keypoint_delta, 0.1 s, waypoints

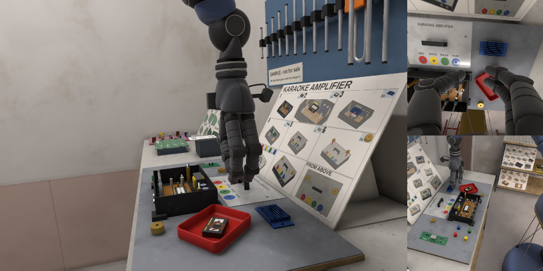R 53 148 491, -1 100 1, 21 1 -98, 40, tips 0 -32 177, 15 30 178, -15 30 178. Base. Camera 252, -1 16 99, 100 7 0

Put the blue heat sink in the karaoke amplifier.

R549519467504501494501500502t500500500i500500500m500500500 B500500500
